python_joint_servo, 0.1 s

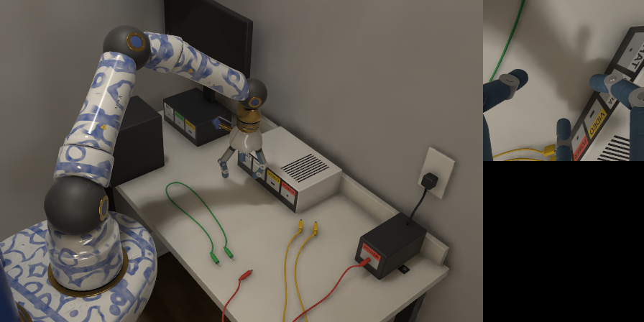R joints -29 53 -52 94 56 59 -20, 574 -20 108, 6 10 -99, 92 -39 1, 72, tips 0 -51 146, 35 20 147, -35 20 147. Torso joints 528. Base. Camera -365 -647 1000, 66 44 -61, 59 -81 4
arm.servo_j([-0.512, 0.931, -0.906, 1.641, 0.976, 1.030, -0.346])
arm.gripper.move(0.072)
arm.move_thumb(0.000, -0.051, 0.146)
arm.move_index(0.035, 0.020, 0.147)
arm.move_middle(-0.035, 0.020, 0.147)
torso.move(0.528)
base.move(0.000, 0.000, 0.000)

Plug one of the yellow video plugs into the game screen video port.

arm.servo_j([-0.428, 0.914, -0.910, 1.643, 0.905, 1.007, -0.652])
arm.gripper.move(0.053)
arm.move_thumb(0.000, -0.041, 0.146)
arm.move_index(0.025, 0.014, 0.147)
arm.move_middle(-0.025, 0.014, 0.147)
base.move(0.000, 0.000, 0.001)
